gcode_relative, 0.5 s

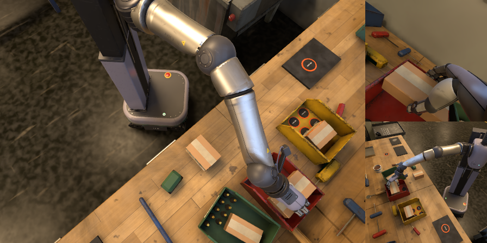R 542 -625 89, 34 11 -94, 70 -70 17, 65, tips 13 1 105, 18 79 105, 3 79 105, -10 79 102. Camera 224 -648 772, -2 32 -95, 100 6 0

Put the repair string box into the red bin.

G91 G1 X-0.3 Y-0.6 Z-42.9 A0.0 B0.0 C0.0 S50.2
